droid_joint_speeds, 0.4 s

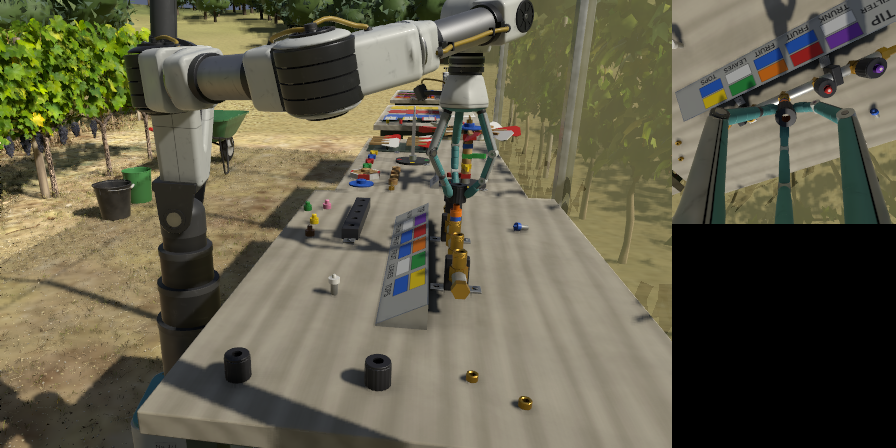R joints 98 49 -81 89 -88 102 -165, 566 -228 142, 0 0 -100, 91 42 0, 25, tips 0 -17 198, 18 11 199, -16 10 199. Torso joints 302. Base. Camera 328 -1156 387, 2 95 -31, 100 -2 0

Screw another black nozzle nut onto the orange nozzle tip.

[-0.04, 0.01, -0.01, 0.02, -0.02, -0.04, 0.00, 0.94, 0.000, 0.000, 0.000, 0.000, 0.000, 0.000, 0.000, 0.000, 0.000, 0.000, 0.000, 0.000, 0.000]
